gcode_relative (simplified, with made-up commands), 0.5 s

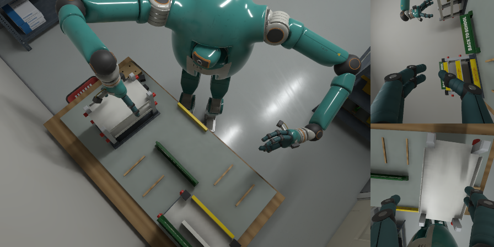R 434 -290 254, 6 1 -100, -46 -89 -4, 126, tips 0 -74 145, 12 72 146, -12 72 146. L 482 257 198, 44 -86 24, 34 -8 -94, 24, tips 0 21 146, 12 -20 147, -12 -20 147. Base. Camera 773 -6 1092, -34 -5 -94, -17 98 1

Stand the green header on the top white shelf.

T1 G91 G1 X64.0 Y98.7 Z-21.1 A-1.2 B-7.9 C31.9 S92.4
T1 M100 (thumb) 0.0 12.5 0.3
T1 M100 (index) 0.0 -19.4 0.2
T1 M100 (middle) 0.0 -19.7 0.3
